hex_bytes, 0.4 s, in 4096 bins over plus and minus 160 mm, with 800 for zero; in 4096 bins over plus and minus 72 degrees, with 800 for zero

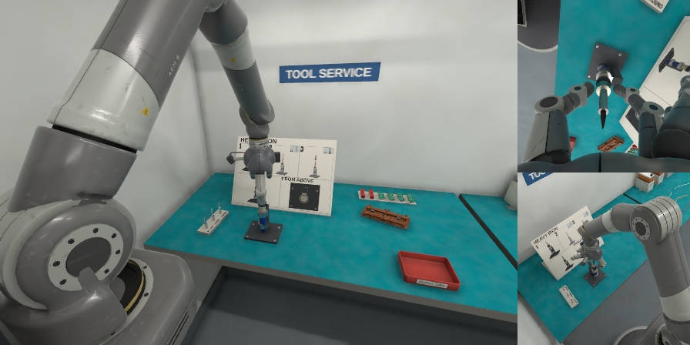R -12 428 721, 0 100 0, 1 0 100, 33, tips 0 -29 175, 30 124 157, 0 27 178, -30 124 157. Base. Camera 590, -2 43 90, 100 5 0

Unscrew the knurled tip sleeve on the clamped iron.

7FC7FD804802805D4AC94800800800800800800800800800800800800800800800
